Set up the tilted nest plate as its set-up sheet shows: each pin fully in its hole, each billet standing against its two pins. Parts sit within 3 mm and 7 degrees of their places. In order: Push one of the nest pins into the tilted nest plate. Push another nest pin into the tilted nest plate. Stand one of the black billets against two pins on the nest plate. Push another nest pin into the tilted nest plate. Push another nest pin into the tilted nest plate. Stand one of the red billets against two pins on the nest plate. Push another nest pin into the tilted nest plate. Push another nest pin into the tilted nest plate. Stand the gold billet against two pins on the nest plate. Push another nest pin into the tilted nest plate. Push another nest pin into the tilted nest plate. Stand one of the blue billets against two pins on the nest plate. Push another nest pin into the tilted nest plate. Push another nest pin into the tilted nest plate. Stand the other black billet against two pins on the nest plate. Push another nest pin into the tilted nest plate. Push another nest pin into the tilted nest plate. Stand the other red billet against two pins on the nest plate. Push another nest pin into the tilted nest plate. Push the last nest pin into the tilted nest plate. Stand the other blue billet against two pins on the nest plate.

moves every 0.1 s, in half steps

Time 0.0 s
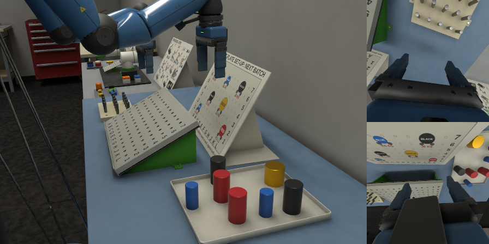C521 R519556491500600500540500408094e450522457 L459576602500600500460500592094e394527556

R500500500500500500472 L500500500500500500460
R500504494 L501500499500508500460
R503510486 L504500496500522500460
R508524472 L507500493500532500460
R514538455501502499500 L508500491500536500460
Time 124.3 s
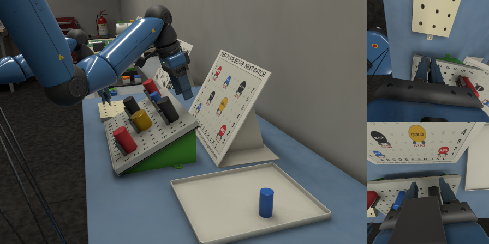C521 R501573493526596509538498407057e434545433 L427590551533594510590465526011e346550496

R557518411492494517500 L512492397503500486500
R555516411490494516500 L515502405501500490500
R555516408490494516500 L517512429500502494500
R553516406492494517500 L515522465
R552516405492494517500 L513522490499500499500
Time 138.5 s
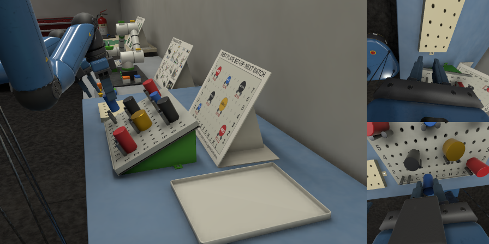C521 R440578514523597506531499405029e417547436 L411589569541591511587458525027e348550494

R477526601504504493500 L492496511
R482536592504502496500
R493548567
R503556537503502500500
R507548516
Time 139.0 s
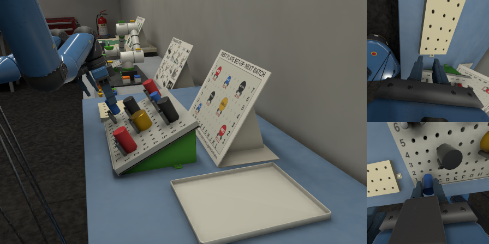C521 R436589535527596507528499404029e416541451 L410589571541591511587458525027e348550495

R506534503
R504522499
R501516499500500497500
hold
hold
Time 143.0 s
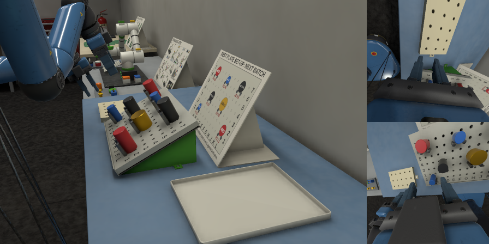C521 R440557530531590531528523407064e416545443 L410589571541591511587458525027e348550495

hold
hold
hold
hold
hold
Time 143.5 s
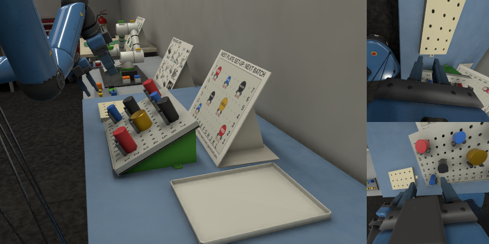C521 R440558530531590531528522407064e416545443 L410589571541591511587458525027e348550495

hold
hold
hold
hold
hold
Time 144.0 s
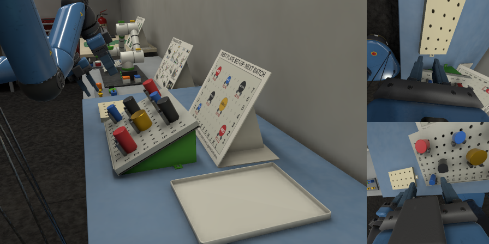C521 R440557530531590531528522407064e416545443 L410589571541591512587458525027e348550495

done
